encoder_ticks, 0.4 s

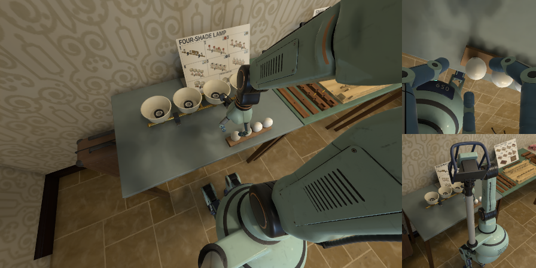R joints 12 -8 137 5 41 83, 261 -55 126, 0 1 -100, -15 -99 -1, 63, tips 0 -39 146, 34 20 146, -35 20 147. Torso joints 196. Base. Head -22 62. Camera 37 186 625, 44 -18 -88, -38 -93 0
2188,1952,3609,2100,2519,2993,63,0,-39,146,34,20,146,-35,20,147,196,0,0,2048,1797,2752

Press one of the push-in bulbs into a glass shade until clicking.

2235,1964,3642,2106,2477,2927,63,0,-39,146,34,20,146,-35,20,147,196,0,0,2048,1798,2752
